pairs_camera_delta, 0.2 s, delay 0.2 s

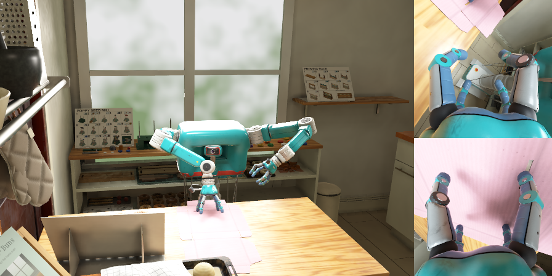R 14 357 1939, 5 100 -8, 59 4 81, 126, tips 0 -73 123, 75 0 122, 0 71 123, -72 0 123. L 265 217 2127, -77 64 4, -62 -72 -31, 73, tips 0 43 123, 43 0 123, 0 -43 123, -43 0 123. Base. Camera 891, 2 -96 -27

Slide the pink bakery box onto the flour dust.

R: position x=+35 y=-9 z=+64 rotation rx=+5.0 ry=-0.1 rz=+0.9 thumb thumb_x=+0 thumb_y=+0 thumb_z=+0 index index_x=-4 index_y=+0 index_z=+2 middle middle_x=+0 middle_y=+1 middle_z=+1 ring ring_x=+0 ring_y=+0 ring_z=+0 | L: position x=+0 y=+0 z=+0 grip=+1 thumb thumb_x=+0 thumb_y=+1 thumb_z=-1 index index_x=+1 index_y=+0 index_z=+0 middle middle_x=+0 middle_y=-1 middle_z=+0 ring ring_x=-1 ring_y=+0 ring_z=+0
